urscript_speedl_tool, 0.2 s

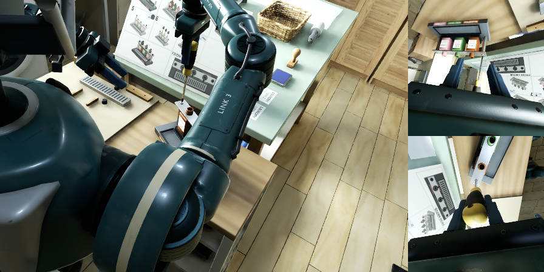R 35 461 786, 1 100 0, -42 0 -91, 33. L -136 515 722, 71 70 10, -14 0 99, 45. Base. Camera 1536, 11 69 72, 99 -16 0

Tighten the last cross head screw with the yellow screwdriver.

speedl(in_tool([0.005, -0.001, -0.001, 0.03, -0.03, -2.13]), a=5) # right
rq_move(254) # right
speedl(in_tool([0.000, 0.000, 0.000, 0.00, 0.00, 0.00]), a=5) # left
rq_move(150) # left
set_base([0.000, 0.000, 0.00])
